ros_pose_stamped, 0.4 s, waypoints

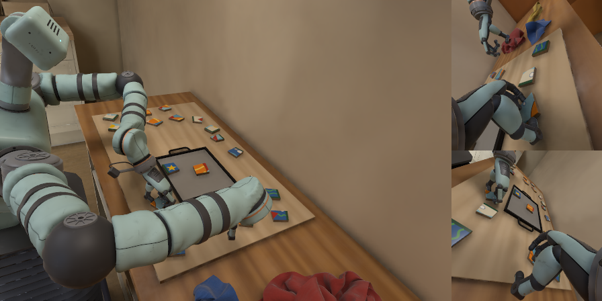R 501 -401 75, 0 0 -100, 45 89 0, 30, tips 12 10 91, 13 69 92, 6 36 62. L 395 -200 13, 0 0 -100, -63 78 0, 22, tips 14 -14 90, 14 -61 91, 5 -36 62. Base. Camera 194 -817 627, 46 70 -54, 86 -49 10
right_pose: {position: {x: 0.5010, y: -0.4012, z: 0.0746}, orientation: {x: -0.232, y: -0.973, z: 0.002, w: 0.001}}
right_gripper: {position: 0.0300}
right_thumb: {thumb_x: 0.0124, thumb_y: 0.0099, thumb_z: 0.0911}
right_index: {index_x: 0.0131, index_y: 0.0687, index_z: 0.0916}
right_middle: {middle_x: 0.0056, middle_y: 0.0363, middle_z: 0.0618}
left_pose: {position: {x: 0.3946, y: -0.1997, z: 0.0126}, orientation: {x: 0.332, y: -0.943, z: -0.002, w: 0.002}}
left_gripper: {position: 0.0222}
left_thumb: {thumb_x: 0.0136, thumb_y: -0.0141, thumb_z: 0.0904}
left_index: {index_x: 0.0139, index_y: -0.0614, index_z: 0.0913}
left_middle: {middle_x: 0.0053, middle_y: -0.0364, middle_z: 0.0623}
base: {forward: 0.0000, left: 0.0000, turn_left: 0.000}

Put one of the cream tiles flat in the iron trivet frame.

right_pose: {position: {x: 0.5011, y: -0.4011, z: 0.0746}, orientation: {x: -0.232, y: -0.973, z: 0.002, w: 0.001}}
right_gripper: {position: 0.0305}
right_thumb: {thumb_x: 0.0124, thumb_y: 0.0098, thumb_z: 0.0911}
right_index: {index_x: 0.0132, index_y: 0.0683, index_z: 0.0917}
right_middle: {middle_x: 0.0056, middle_y: 0.0370, middle_z: 0.0614}
left_pose: {position: {x: 0.3947, y: -0.1996, z: 0.0139}, orientation: {x: 0.332, y: -0.943, z: -0.001, w: 0.002}}
left_gripper: {position: 0.0053}
left_thumb: {thumb_x: 0.0140, thumb_y: -0.0217, thumb_z: 0.0891}
left_index: {index_x: 0.0149, index_y: -0.0547, index_z: 0.0896}
left_middle: {middle_x: 0.0054, middle_y: -0.0365, middle_z: 0.0571}
